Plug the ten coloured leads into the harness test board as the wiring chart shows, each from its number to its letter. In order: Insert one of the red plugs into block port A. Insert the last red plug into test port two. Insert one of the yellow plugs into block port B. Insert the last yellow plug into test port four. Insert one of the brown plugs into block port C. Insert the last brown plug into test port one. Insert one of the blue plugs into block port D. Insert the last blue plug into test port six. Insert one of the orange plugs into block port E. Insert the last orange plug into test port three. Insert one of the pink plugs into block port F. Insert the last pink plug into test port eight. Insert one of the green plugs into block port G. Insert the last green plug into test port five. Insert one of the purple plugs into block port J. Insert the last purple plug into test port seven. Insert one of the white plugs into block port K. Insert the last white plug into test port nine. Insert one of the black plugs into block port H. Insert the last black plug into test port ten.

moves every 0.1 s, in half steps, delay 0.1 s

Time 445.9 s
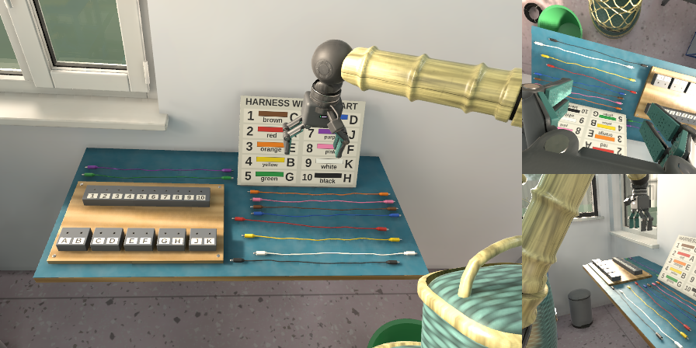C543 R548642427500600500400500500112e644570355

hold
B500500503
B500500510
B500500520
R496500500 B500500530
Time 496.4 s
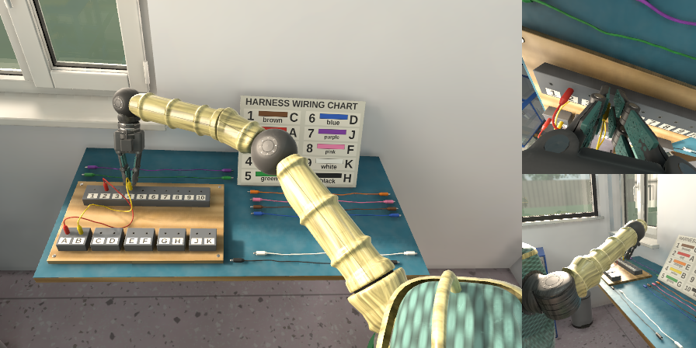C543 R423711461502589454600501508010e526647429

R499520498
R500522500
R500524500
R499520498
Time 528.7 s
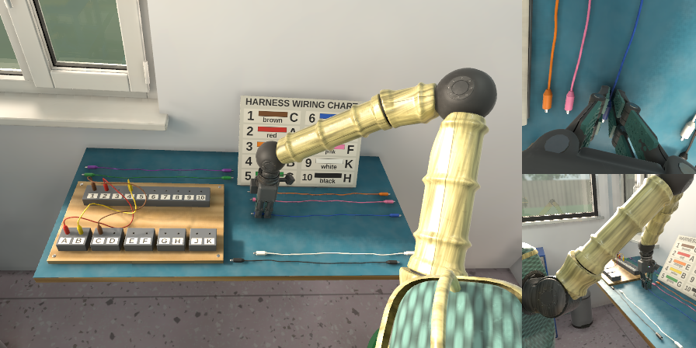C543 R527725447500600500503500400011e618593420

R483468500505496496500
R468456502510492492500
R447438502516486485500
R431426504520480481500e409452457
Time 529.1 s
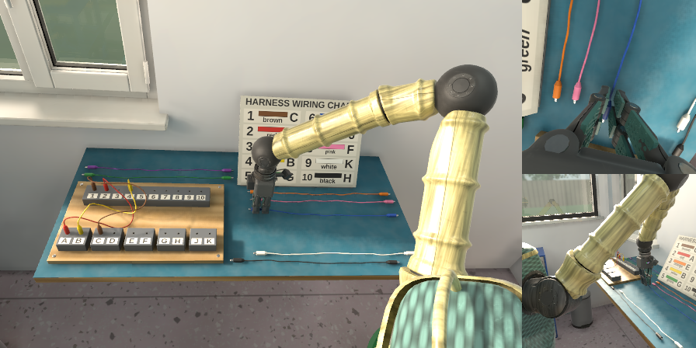C543 R524718448503600504506504400011e614589416

R413416505523476478500e391450449
R405416504526474474500e377452442
R396420503530472473500e368458435
R389430502530472473500e362470431
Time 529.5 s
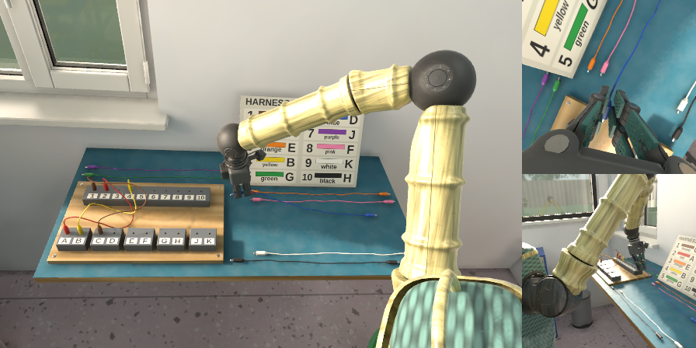C543 R506701449517596522525518405011e592578405

R384446497530472473500e358484432
R379458495530470473500e356496433
R375474495531470475500e356510433
R370484492531470475500e354522432
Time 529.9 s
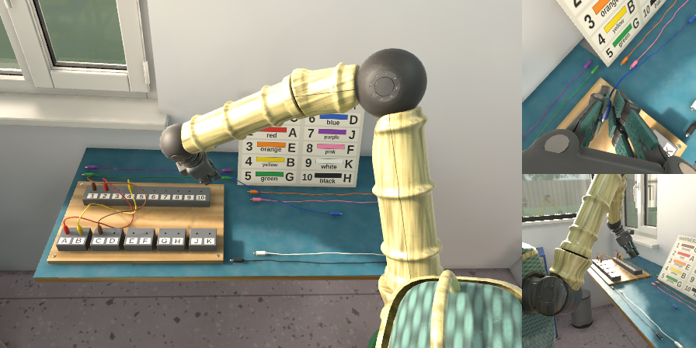C543 R481689448528584547549529418011e561575391

R367492491531470475500e356536433
R367494487533470474500e365542432
R381496477533470474500e380544428
R392496462530470473500
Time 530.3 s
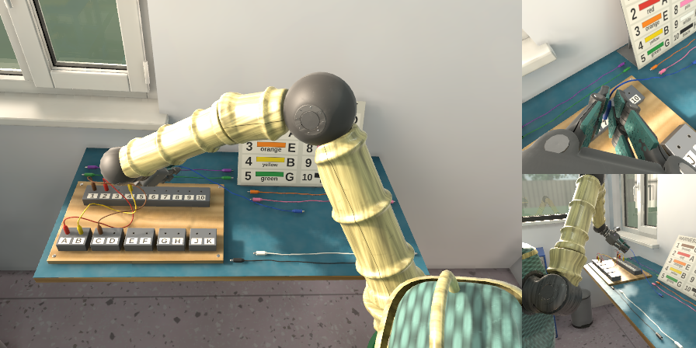C543 R456686446531567567568533435011e531582376

R409496440530470473500
R425496420531470475500e429524399
R444498400531470475500e453518426
R459504389530472473500e472518473
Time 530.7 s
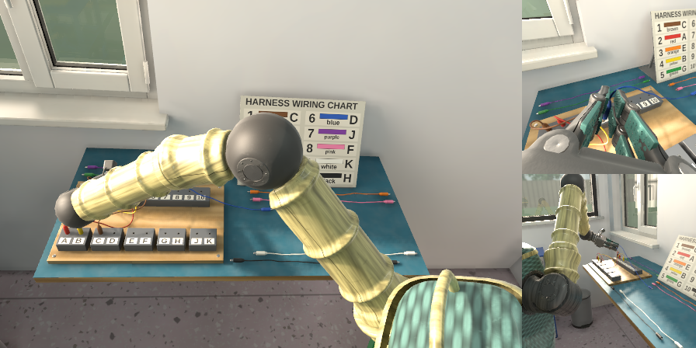C543 R434685436525544586587529460011e512589357

R470518394530472473500e476526505
R475534407530472473500e468536513
R480552428529474475500e458546504
R485562452526476479500e456552509
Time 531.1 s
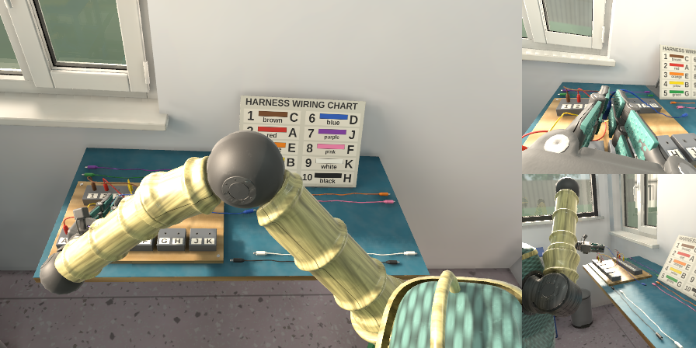C543 R425689410509517598598515488011e505594354

R491564484518482482500e461550509
R495558509514486486500e469548525
R497540520510492492500e485540547
R500526526505496496500e496526543
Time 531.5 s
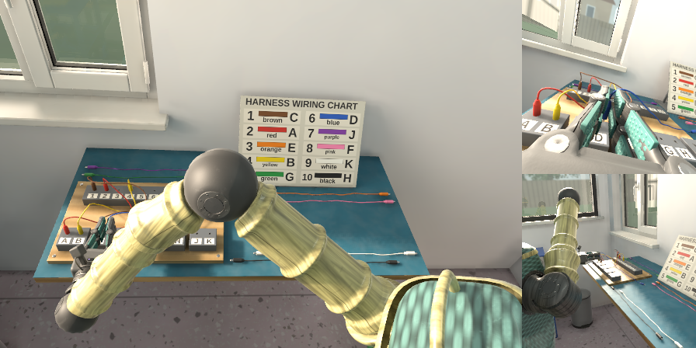C543 R422702405496501600600502504011e497605356

R501512523
R499502513500498500500
hold
hold
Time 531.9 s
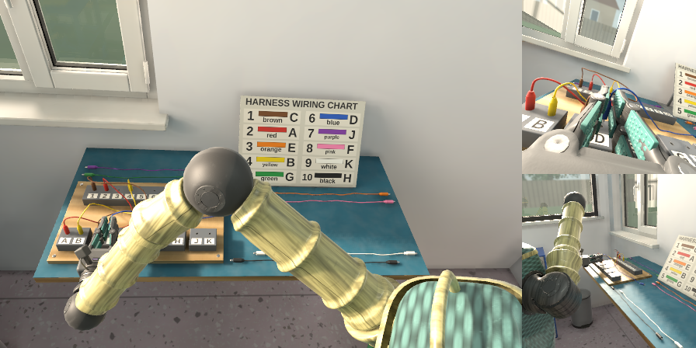C543 R422705409494499600600500506011e496609362

R501500502
hold
hold
hold
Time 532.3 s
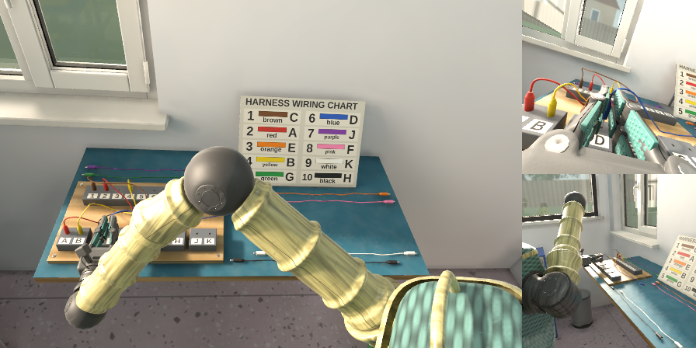C543 R422705409494500600600500506011e496609362

hold
hold
hold
hold
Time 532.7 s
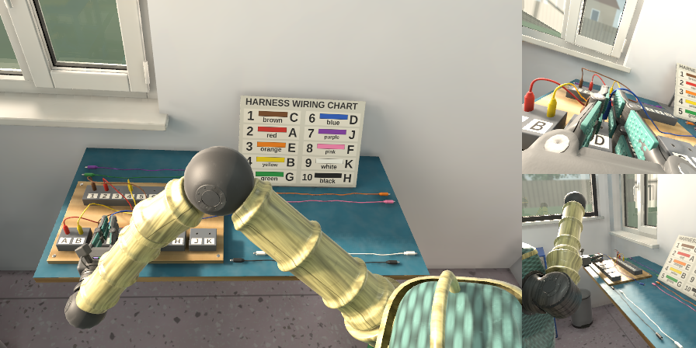C543 R422705410494500600600500506011e496609362

hold
hold
hold
hold
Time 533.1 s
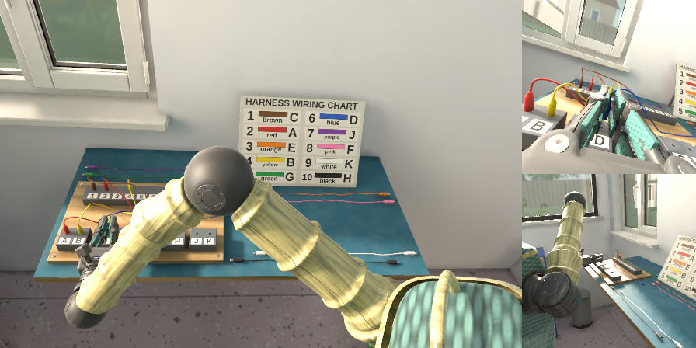C543 R422705410494500600600500506011e496609362

R502504499
R502510499503500501500
R502512499
R500512500
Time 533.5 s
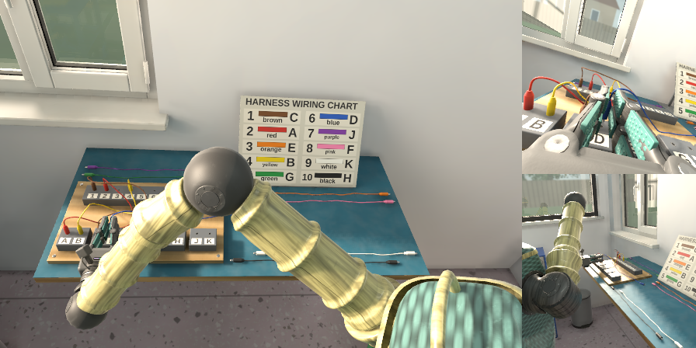C543 R422706410494499600600501506011e496609362

R500510500
R500508500
R499508498
R500510500
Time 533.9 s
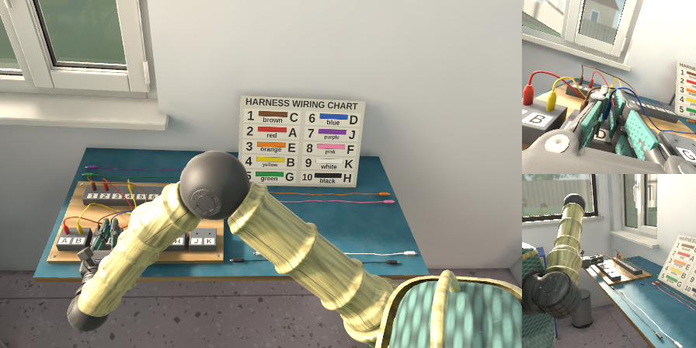C543 R422708410494498600600501506011e495611362

R500510500
R500510500
R500512500e497510508
R500514500e497510510
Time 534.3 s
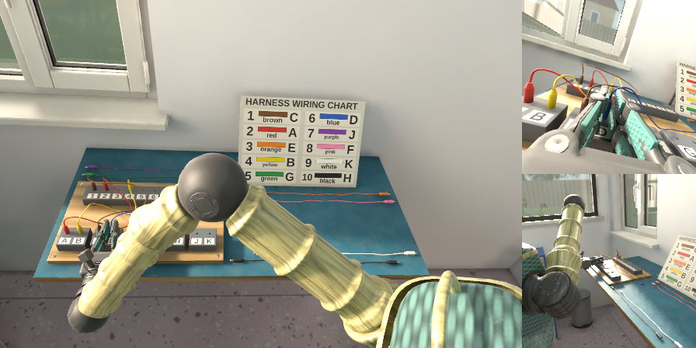C543 R422709409494498600600501506011e494612361

R500518500
R500520500
R500516500
R500518500
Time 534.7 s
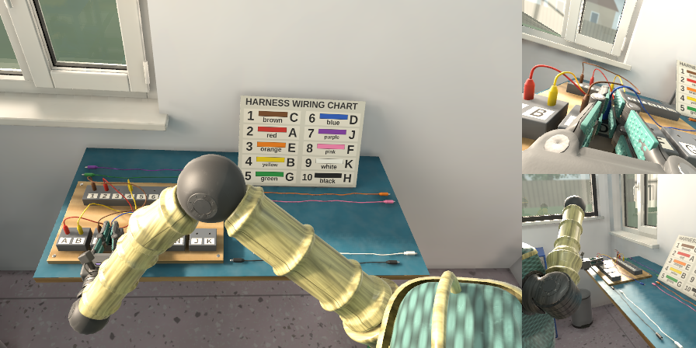C543 R422711409494497600600501506011e493614362

R500522500
R499502503497500499500
hold
R500500500
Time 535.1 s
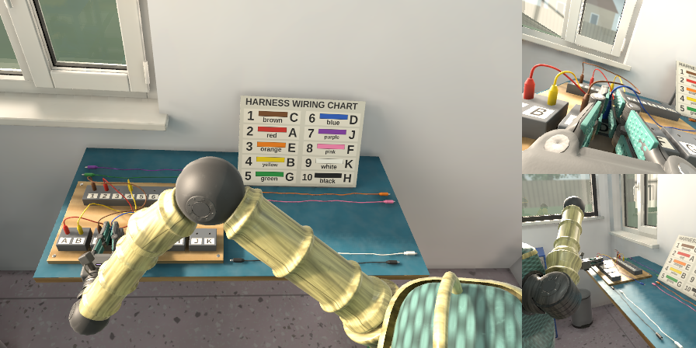C543 R422711409494496600600501506011e493614361

R500500500
hold
hold
R500500500498500501500
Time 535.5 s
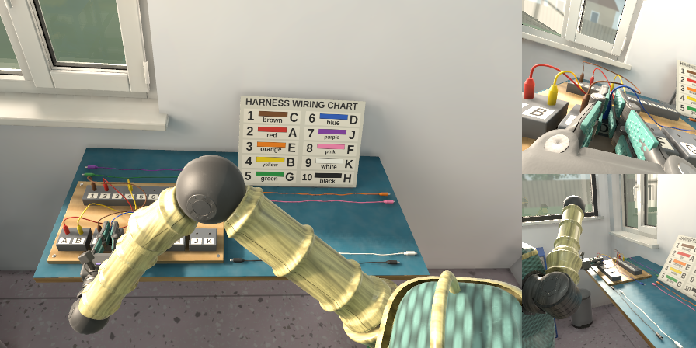C543 R422711410494497600600501506011e493613361

hold
R500498500
hold
hold
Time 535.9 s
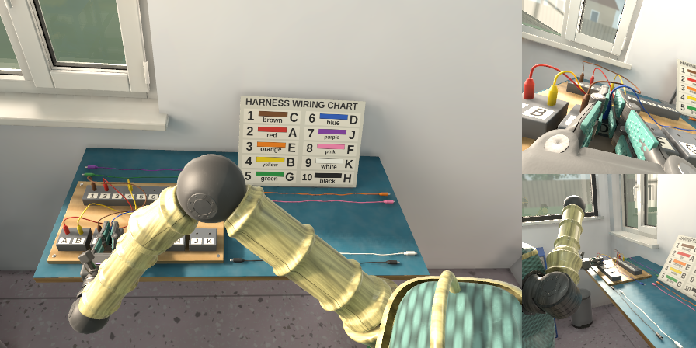C543 R422711410494498600600501506011e493613362

hold
R502498499500500500510
R502498499500500500507
hold
hold
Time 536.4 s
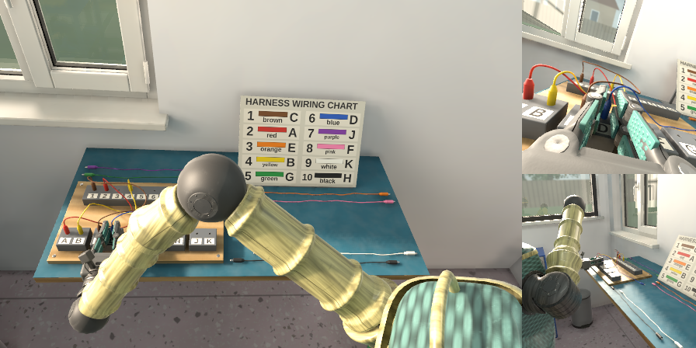C543 R422711410494498600600501506018e494613362

R499498498
R499494492
R501482487
R505466485
